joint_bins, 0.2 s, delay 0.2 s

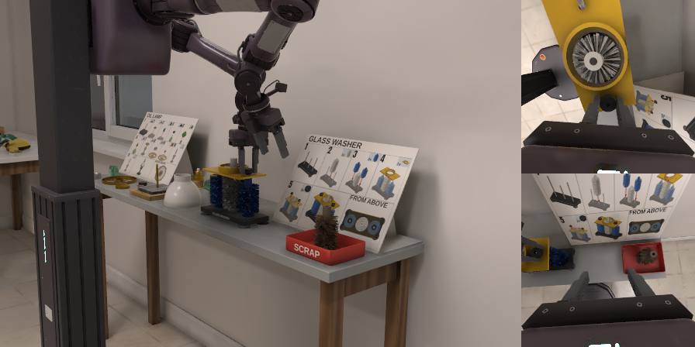R joints 89 72 -121 137 -50 -44 -40, 366 -230 996, 43 0 -90, 1 -100 0, 71. L joints 79 4 -112 77 -66 -5 55, 444 -22 909, 0 0 -100, 95 -32 0, 29. Torso joints 873. Base. Camera -641 -1403 1221, 62 76 -18, 77 -63 1

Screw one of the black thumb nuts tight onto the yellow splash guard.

128 128 128 128 127 128 129 165 138 123 113 132 140 139 55 41 127 128 128 128
